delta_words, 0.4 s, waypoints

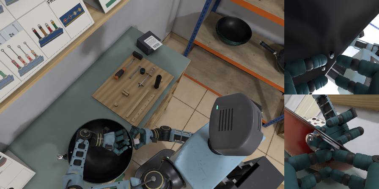R 17 1026 279, -93 -28 -23, -3 -57 82, 0, tips 19 -7 109, 19 8 109, -19 5 109, -19 -7 116. L 26 1000 250, 96 28 0, 24 -82 52, 12, tips 19 14 109, 19 -14 110, -19 -14 109, -19 13 109. Base. Camera 1090, 8 88 46, 100 -9 0

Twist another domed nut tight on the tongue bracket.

R right 0t500503498i500495496m500499499r500502499 L right 1 up 9 away 17 tipnear 54 ccw 26 tipright 12 close 1t500501500i500500500m500500500r500500500 B500500500
